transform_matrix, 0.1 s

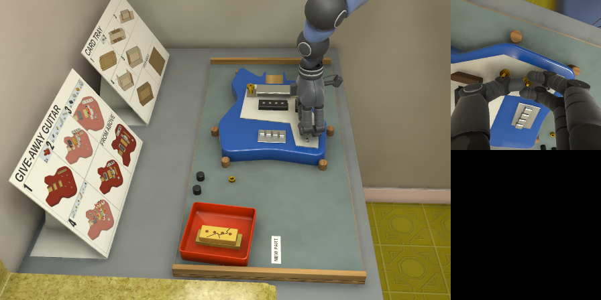R 679 -255 61, -1 0 -100, -48 88 0, 0, tips 0 -14 158, 15 11 161, -15 -1 155. Base. Camera 489 762 911, 29 -68 -67, -93 -35 -5
matrix: -0.876 -0.483 -0.011 0.679 -0.483 0.876 -0.002 -0.255 0.010 0.003 -1.000 0.061; gripper: 0.000; thumb: 0.000 -0.014 0.158; index: 0.015 0.011 0.161; middle: -0.015 -0.001 0.155
base: 0.000 0.000 0.000

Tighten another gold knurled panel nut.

matrix: -0.892 -0.452 -0.013 0.679 -0.452 0.892 -0.003 -0.253 0.013 0.004 -1.000 0.060; thumb: 0.000 0.000 0.150; index: 0.015 -0.001 0.153; middle: -0.015 -0.002 0.154
